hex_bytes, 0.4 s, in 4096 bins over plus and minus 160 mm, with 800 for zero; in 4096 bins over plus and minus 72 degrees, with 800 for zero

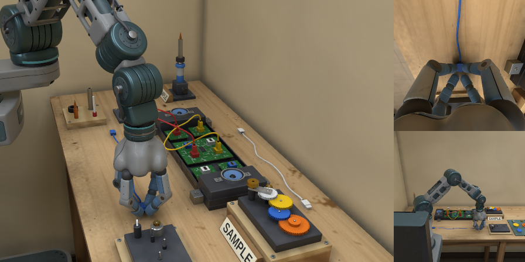R -97 558 771, 1 100 -4, 88 -3 -47, 18, tips 0 -20 157, 22 0 157, 0 17 156, -14 0 156. Base. Camera 1359, 1 45 90, 100 -3 0

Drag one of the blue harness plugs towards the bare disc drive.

80E7F8802800800800E7E800800800800800800800800800800800800800800800
